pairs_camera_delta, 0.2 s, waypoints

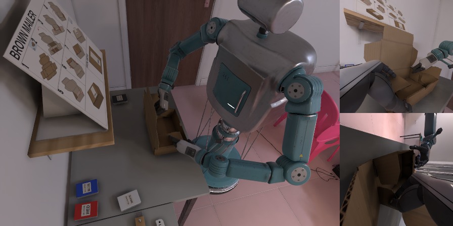R -93 5 1032, -72 60 34, 37 75 -55, 0, tips 19 39 124, 17 50 125, 7 45 63. L 45 119 918, -23 -22 95, 93 24 28, 54, tips 15 0 125, 15 -95 125, 6 -43 72. Base. Camera 822, 9 -67 -73

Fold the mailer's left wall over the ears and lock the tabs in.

R: position x=-2 y=+3 z=+4 rotation rx=+0.4 ry=+0.6 rz=-0.2 thumb thumb_x=+7 thumb_y=+26 thumb_z=-12 index index_x=+5 index_y=-24 index_z=-13 middle middle_x=+0 middle_y=+0 middle_z=+0 | L: position x=-1 y=+3 z=+5 rotation rx=+0.2 ry=+0.7 rz=-0.3 grip=-1 thumb thumb_x=+0 thumb_y=+0 thumb_z=-1 index index_x=+0 index_y=+0 index_z=+0 middle middle_x=+0 middle_y=-1 middle_z=+5 | base forward=+0 left=+0 turn_left=+0.0
